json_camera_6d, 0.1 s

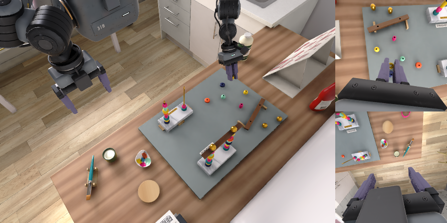R -207 -39 589, 6 54 84, -77 56 -31, 94. L 297 -159 1010, 23 85 47, -93 34 -16, 15. Base. Camera 894, -6 -54 -84
{"right": {"position": [-0.207, -0.039, 0.589], "rotation": [0.638, 0.628, -0.445, -0.768, 0.562, -0.307], "gripper": 0.094}, "left": {"position": [0.297, -0.159, 1.010], "rotation": [0.292, 0.395, -0.871, -0.927, 0.340, -0.156], "gripper": 0.015}, "base": [0.000, 0.000, 0.000]}

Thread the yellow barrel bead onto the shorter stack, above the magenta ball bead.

{"right": {"position": [-0.207, -0.039, 0.589], "rotation": [0.638, 0.628, -0.446, -0.768, 0.562, -0.307], "gripper": 0.094}, "left": {"position": [0.255, -0.157, 0.978], "rotation": [0.263, 0.406, -0.875, -0.940, 0.313, -0.138], "gripper": 0.013}, "base": [0.000, 0.000, 0.000]}
